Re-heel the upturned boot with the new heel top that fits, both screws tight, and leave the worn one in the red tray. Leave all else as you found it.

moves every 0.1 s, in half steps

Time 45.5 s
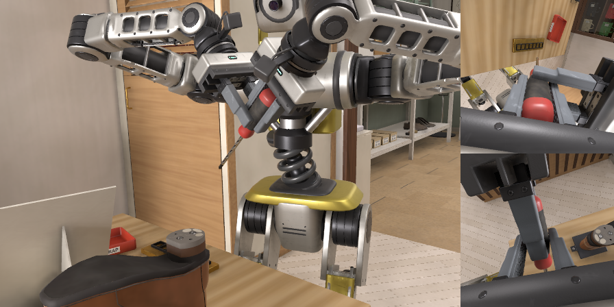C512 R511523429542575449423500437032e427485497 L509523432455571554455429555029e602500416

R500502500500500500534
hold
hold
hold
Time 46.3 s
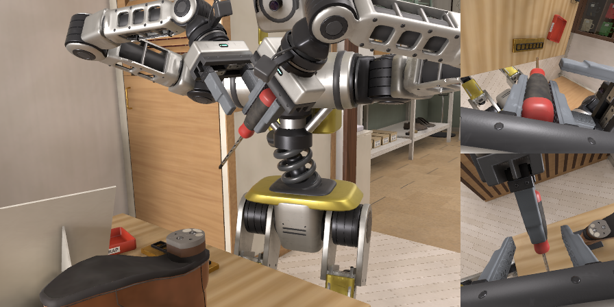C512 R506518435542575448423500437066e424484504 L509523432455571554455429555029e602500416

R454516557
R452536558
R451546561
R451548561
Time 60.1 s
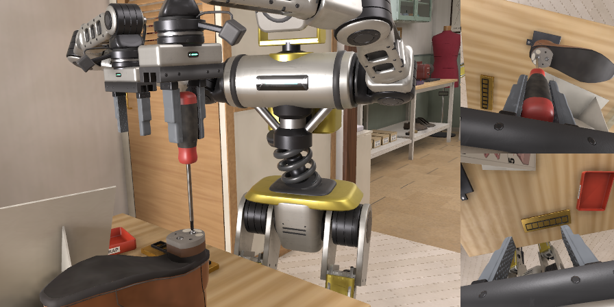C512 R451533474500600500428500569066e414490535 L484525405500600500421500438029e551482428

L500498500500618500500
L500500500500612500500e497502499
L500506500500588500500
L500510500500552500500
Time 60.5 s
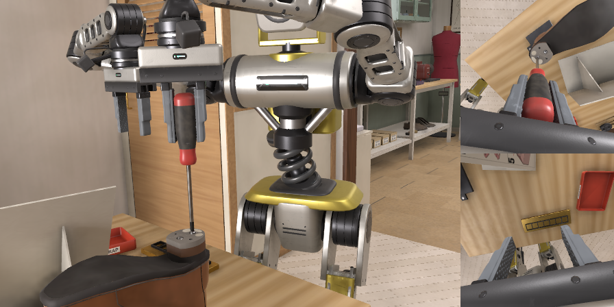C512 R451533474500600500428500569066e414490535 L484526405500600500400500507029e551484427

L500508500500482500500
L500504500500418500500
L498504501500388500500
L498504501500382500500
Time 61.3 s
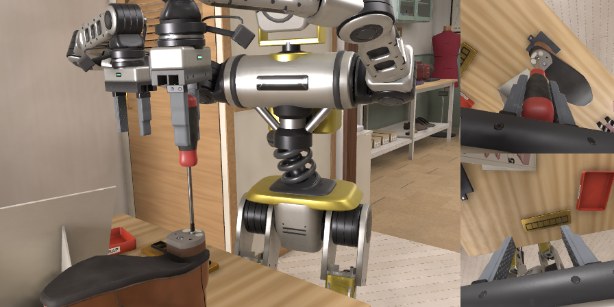C512 R451533474500600500428500569066e414490535 L484526405500600500483500401029e552481428

L498504501500382500500
L498504501500382500500
L500504500500382500500
L498504501500382500500
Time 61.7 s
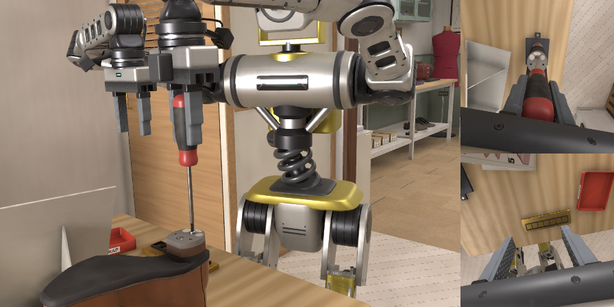C512 R451533474500600500428500569066e414490535 L484526406500600500557500418029e551479430

L498504501500382500500e497486511
L498504501500382500500
L498504501500382500500
L498504501500384500500
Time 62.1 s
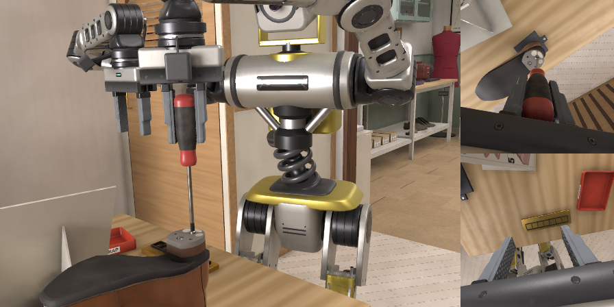C512 R451533474500600500428500569066e414490535 L484526406500600500600500504029e551476432

L500504500500384500500
L500504500500382500500
L498504501500382500500e493486516
L498504501500382500500
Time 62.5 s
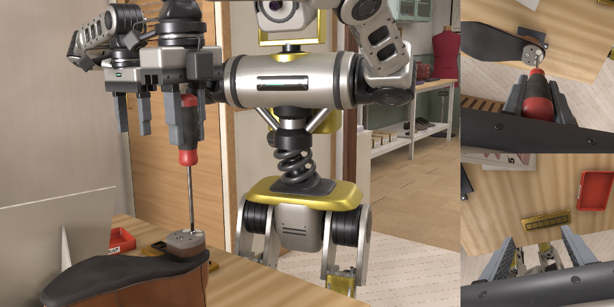C512 R451533474500600500428500569066e414490535 L484526406500600500561500580029e550473434

L498504501500382500500
L499504498500392500500
L499504498500432500500
hold
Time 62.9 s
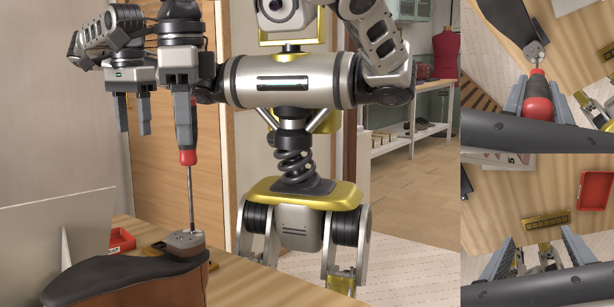C512 R451533474500600500428500569066e414490535 L484526406500600500504500600029e549472437

L500504500500496500500
hold
L500502500500502500500
L500498500500522500500
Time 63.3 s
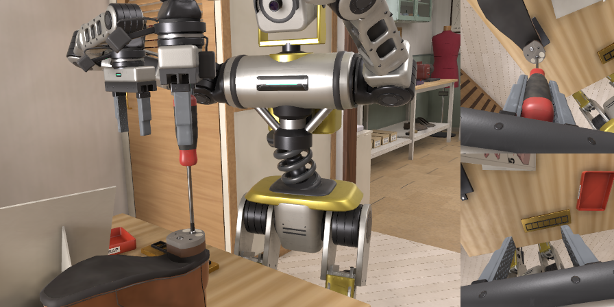C512 R451533474500600500428500569066e414490535 L484526406500600499505501600029e549471437

L500492500500548500500
L500492500500578500500
L500496500500604500500
L500498500500614500500
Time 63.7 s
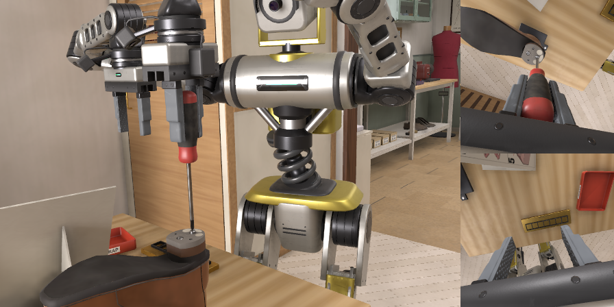C512 R451533474500600500428500569066e414490535 L484525406500600500564500577029e550473435

L500498500500616500500e502506492
L500500500500618500500
L500500500500618500500
L500500500500616500500
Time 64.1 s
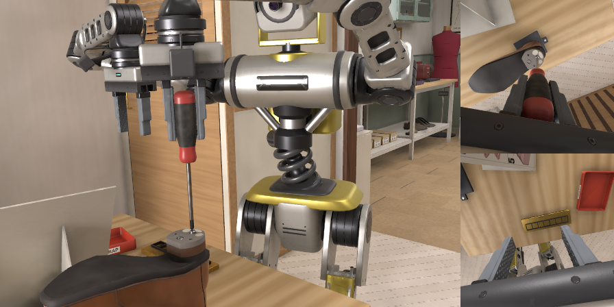C512 R451533474500600500428500569066e414490535 L484525406500600500600500498029e551475433

L502498499500616500500
L502500499500618500500
L500500500500618500500
L500500500500616500500
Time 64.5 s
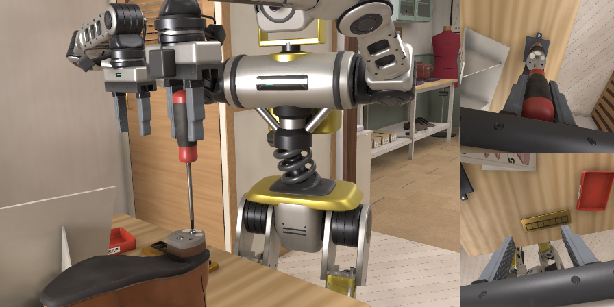C512 R451533474500600500428500569066e414490535 L484525406500600500561500421029e551478430

L500500500500616500500
L500500500500618500500e501506497
L500500500500618500500
L500498500500618500500
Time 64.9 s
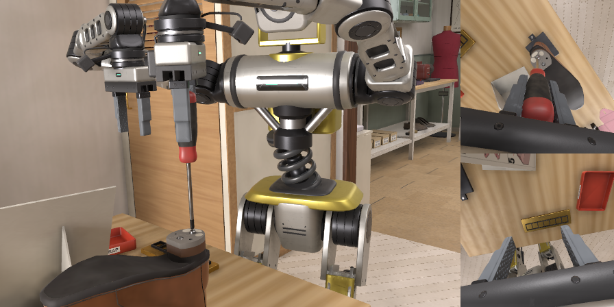C512 R451533474500600500428500569066e414490535 L484525406500600500476500403029e551480429

L499500498500618500500
L499500498500616500500
L500500500500616500500
L500500500500618500500
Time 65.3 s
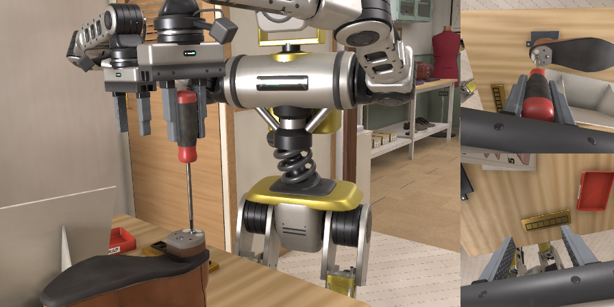C512 R451533474500600500428500569066e414490535 L484525405500600500410500457029e551483428

L500502500500614500500
L498506501500588500500
L498510501500552500500
L500508500500482500500e501494502
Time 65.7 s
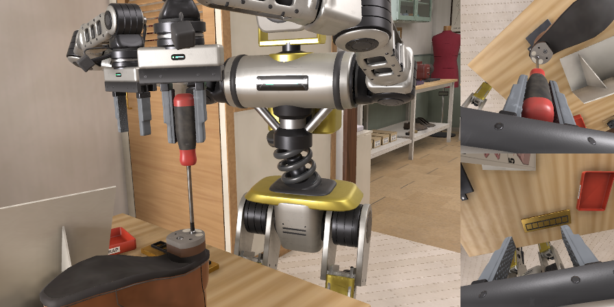C512 R451533474500600500428500569066e414490535 L484526405500600500400500508029e551485427

L500504500500418500500
L500504500500388500500
L500504500500382500500
L500504500500382500500
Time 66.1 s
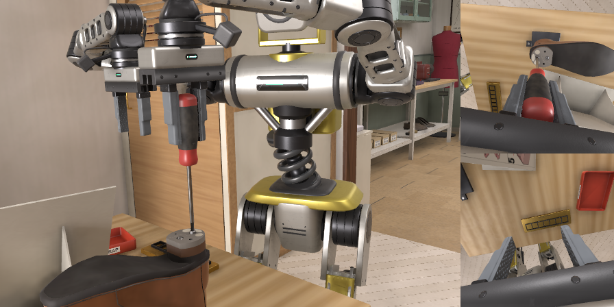C512 R451533474500600500428500569066e414490535 L484526405500600500426500432029e551483428

L500504500500382500500
L500504500500382500500
L500504500500382500500
L498504501500382500500e499486507
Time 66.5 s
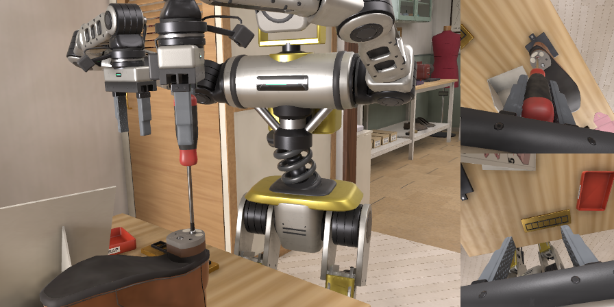C512 R451533474500600500428500569066e414490535 L484526405500600500494500400029e552481429

L498504501500382500500
L498504501500382500500
L498504501500382500500
L498504501500382500500
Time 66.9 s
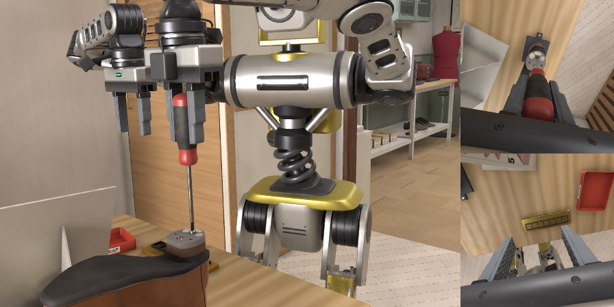C512 R451533474500600500428500569066e414490535 L484526406500600500581500441029e551478430

L500504500500382500500
L500504500500382500500e498484513
L498504501500382500500
L498504501500382500500
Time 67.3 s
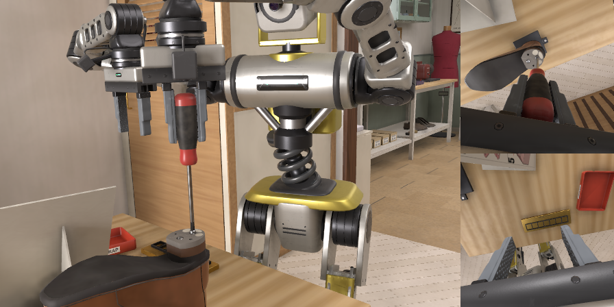C512 R451533474500600500428500569066e414490535 L484526406500600500597500525029e551475433

L498504501500384500500
L497504499500384500500
L497504499500382500500
L500504500500382500500
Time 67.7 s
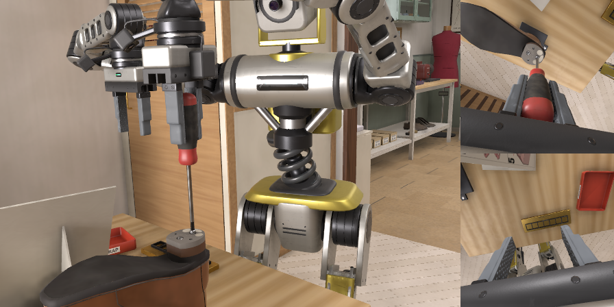C512 R451533474500600500428500569066e414490535 L484526406500600500552500586029e549473435

L500504500500390500500
L500504500500432500500
L500504500500476500500
hold
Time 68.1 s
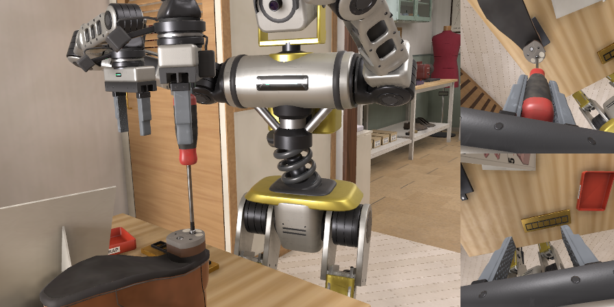C512 R451533474500600500428500569066e414490535 L484526406500600499502501600029e549472436

hold
L499498498500520500500
L500492500500548500500e498498501
L500492500500580500500
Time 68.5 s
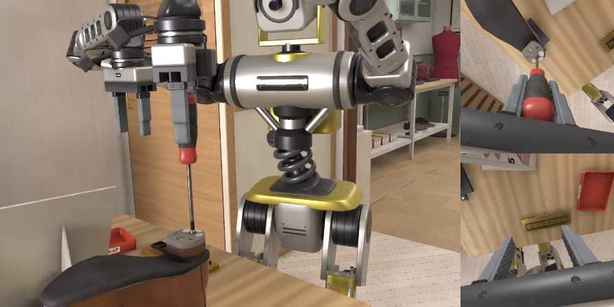C512 R451533474500600500428500569066e414490535 L484525406500600500527500596029e549472436

L500494500500604500500
L500498500500614500500
L500500500500616500500
L501500502500618500500
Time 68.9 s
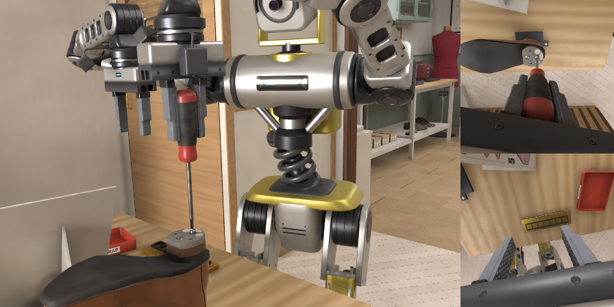C512 R451533474500600500428500569066e414490535 L484524406500600500591500542029e550474434

L500500500500618500500
L502500499500616500500
L502500499500616500500
L500500500500618500500e500506496
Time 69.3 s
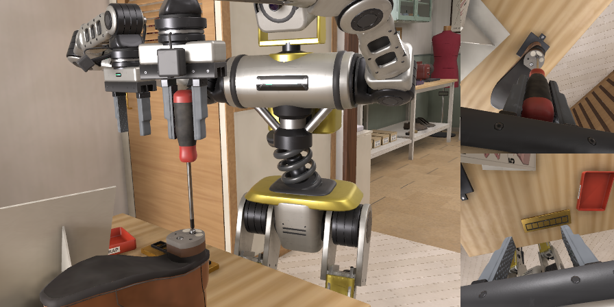C512 R451533474500600500428500569066e414490535 L484525406500600500594500466029e551477431

L500500500500618500500
R498500501 L500498500500618500500
L500500500500618500500
L500500500500616500500
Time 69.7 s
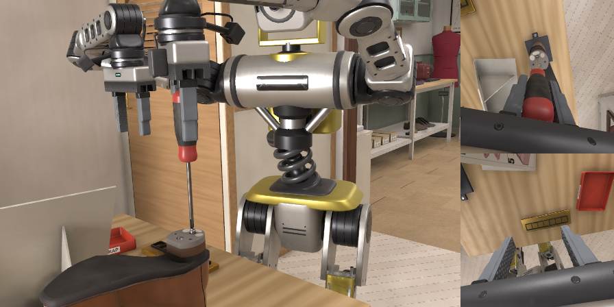C512 R451533474500600500428500569066e414490535 L484524406500600500531500405029e551479430

L500500500500616500500
L499500498500618500500
L499500498500618500500
L500500500500618500500
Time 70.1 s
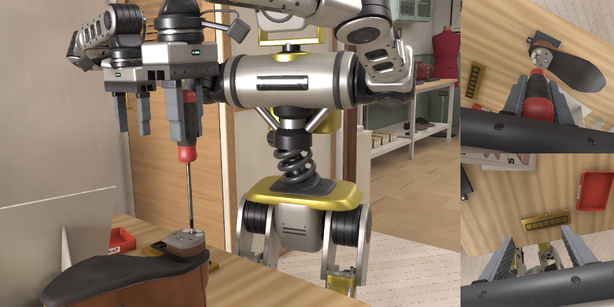C512 R451533474500600500428500569066e414490535 L484525405500600500437500423029e551482428

L500500500500618500500
L500498500500616500500e497502499
L500500500500612500500
L498506501500590500500
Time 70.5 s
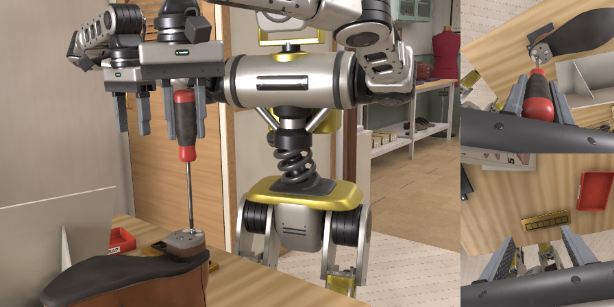C512 R451533474500600500428500569066e414490535 L484524405500600500401500488029e551483428

L500512500499552498500
L500508500499482498500
L500504500500418500500
L500504500500388500500
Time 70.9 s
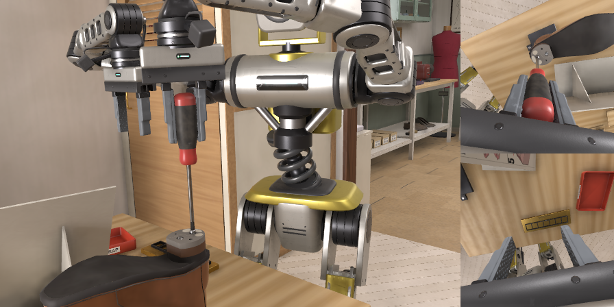C512 R451533474500600500428500569066e414490535 L484526405500600500404500471029e551484428

L500504500500382500500
L500504500500382500500
L500504500500382500500e504486507
L500504500500380500500
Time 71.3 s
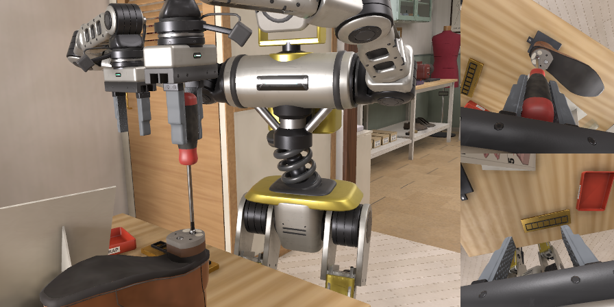C512 R451533474500600500428500569066e414490535 L484526405500600500462500408029e551482428

L500504500500380500500
L498504501500382500500
L498504501500382500500
L498504501500382500500
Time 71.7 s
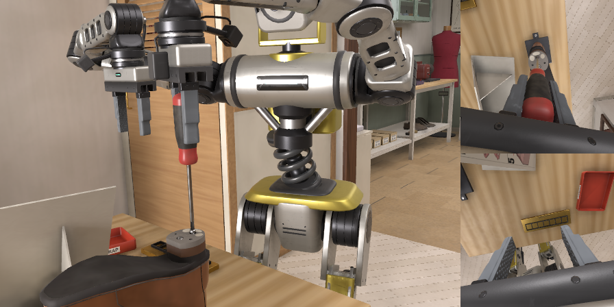C512 R451533474500600500428500569066e414490535 L484525406500600500538500407029e551479430

L500504500500382500500
L500504500500382500500
L498504501500382500500e498484513
L498504501500382500500
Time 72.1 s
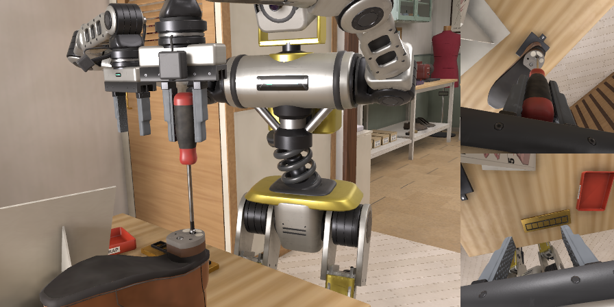C512 R451533474500600500428500569066e414490535 L484525406500600500595500470029e551477431

L498504501500382500500
L498504501500382500500
L498504501500382500500
L498504501500382500500
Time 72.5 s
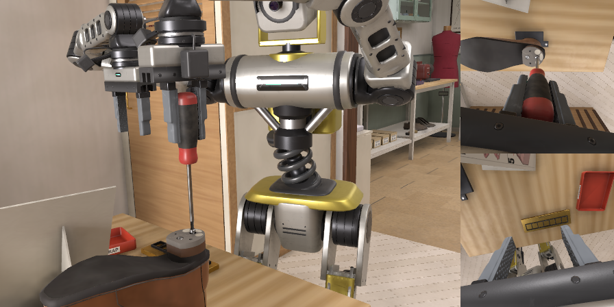C512 R451533474500600500428500569066e414490535 L484525406500600500577501564029e550474434

L499504498500380500500
L499504498500380500500
L499504498500390500500e493488516
L500504500500432500500
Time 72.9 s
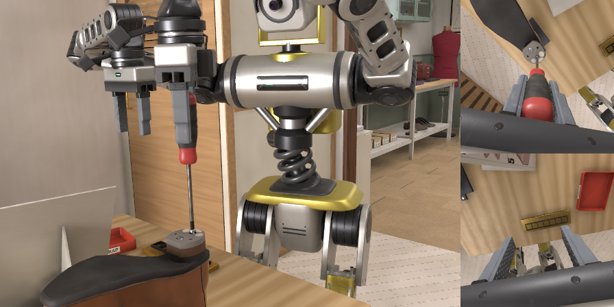C512 R451533474500600500428500569066e414490535 L484525406500600500507500600029e549472436

L500504500500474500500
hold
hold
L500498500500522500500
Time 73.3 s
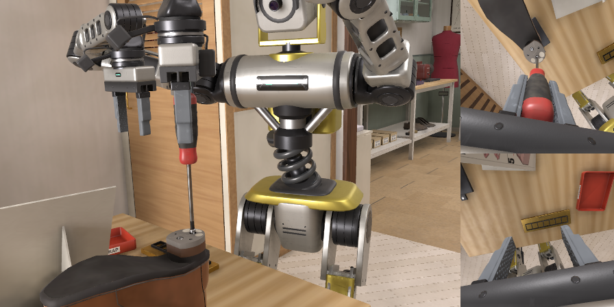C512 R451533474500600500428500569066e414490535 L484525406500600500504500600029e549471437

L500492500502548499500
L500492500502578499500
L500496500500604500500
L500498500498614501500
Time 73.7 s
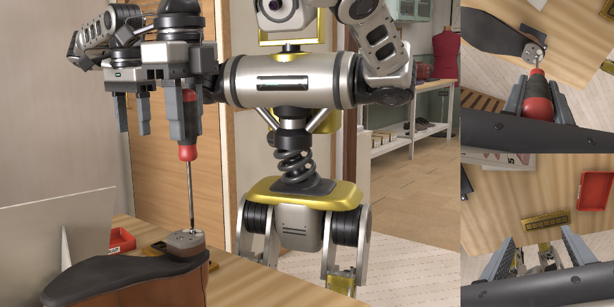C512 R451533474500600500428500569066e414490535 L484524406500600500564500577029e549473435

L500500500500616500500
L500500500500618500500
L500500500500618500500
L501500502500616500500e503504494
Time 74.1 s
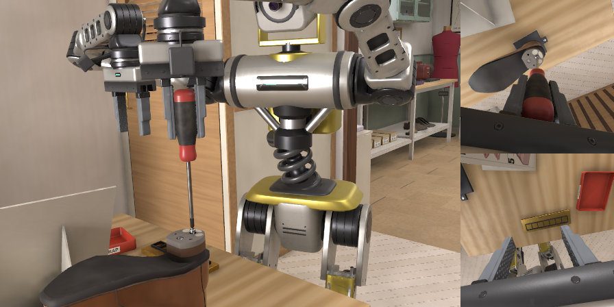C512 R451533474500600500428500569066e414490535 L484524406500600500600500498029e550476432

L500498500500616500500
L500498500500618500500
L502500499500618500500
L502500499500618500500
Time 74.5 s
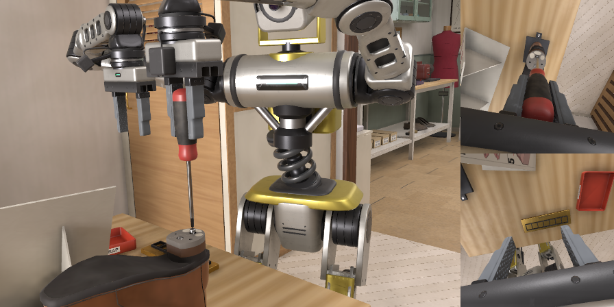C512 R451533474500600500428500569066e414490535 L484524406500600500561500421029e551478431

L500500500500618500500
L499500498500616500500
L499500498500616500500
L500500500500618500500
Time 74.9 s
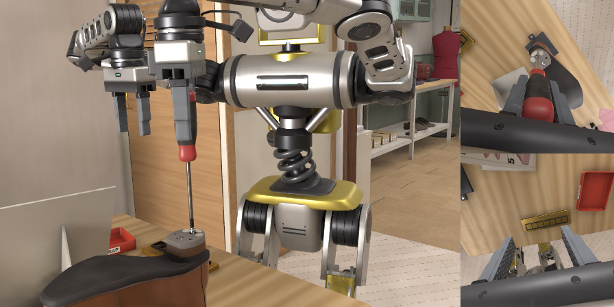C512 R451533474500600500428500569066e414490535 L484524405500600500477500403029e551481429

L500500500500618500500e499504498
L500500500500618500500
L498498501500616500500
L500500500500616500500
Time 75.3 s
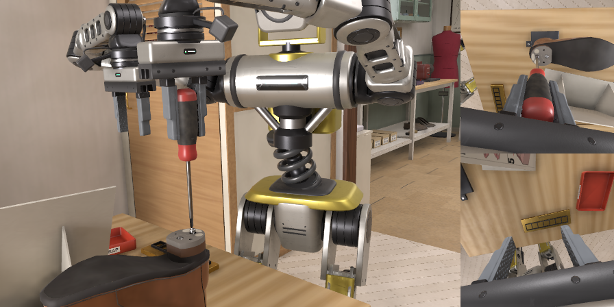C512 R451533474500600500428500569066e414490535 L484524406500600500410500457029e551482428

L500502500502614499500
L500506500502590499500
L498510501500552500500
L500508500498482501500
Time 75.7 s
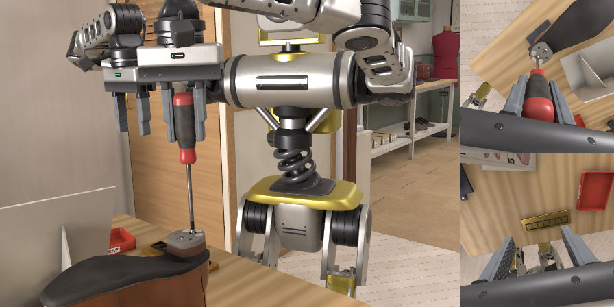C512 R451533474500600500428500569066e414490535 L484525405500600500400500508029e551484427

L500504500500418500500
L500504500500388500500
L500504500500382500500e503486505
L500504500500382500500
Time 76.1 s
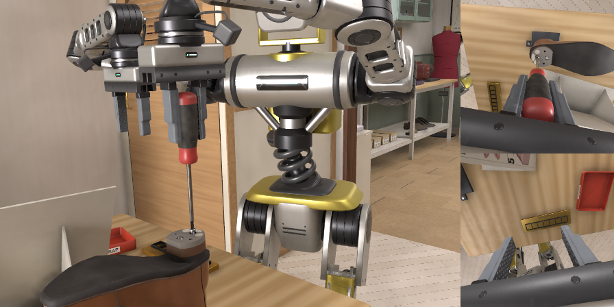C512 R451533474500600500428500569066e414490535 L484525405500600500426500433029e551482428

L500504500500382500500
L500504500500382500500
L500504500500382500500
L500504500500382500500
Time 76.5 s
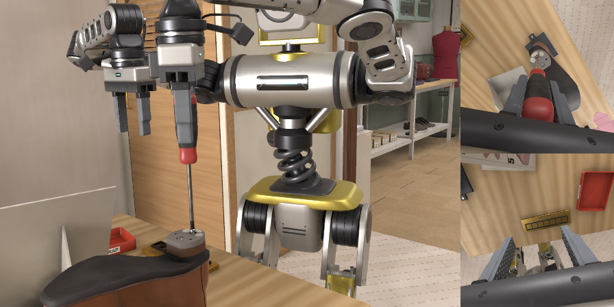C512 R451533474500600500428500569066e414490535 L484525406500600500505500400029e551481429

L498504501500382500500
L498504501500382500500e499486510
L498504501500382500500
L498504501500382500500
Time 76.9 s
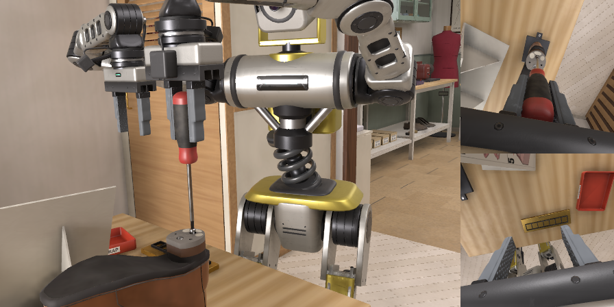C512 R451533474500600500428500569066e414490535 L484525406500600500581500441029e551478431

L500504500500382500500
L500504500500382500500
L498504501500382500500
L498504501500382500500e494484515
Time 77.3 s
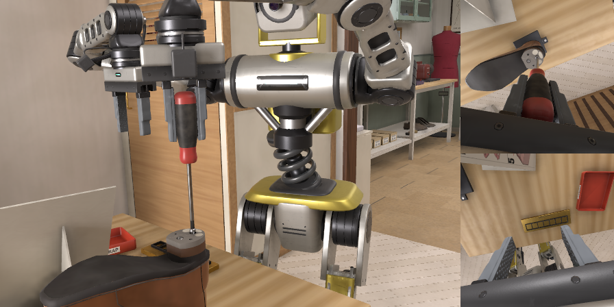C512 R451533474500600500428500569066e414490535 L484525406500600500597500525029e551476432

L498504501500382500500
L499504498500382500500
L499504498500382500500
L499504498500382500500
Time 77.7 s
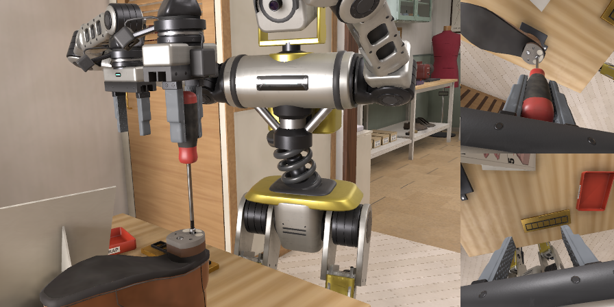C512 R451533474500600500428500569066e414490535 L484525406500600500542500591029e550473435

L500504500500390500500
L500504500500432500500
L500504500500476500500
hold
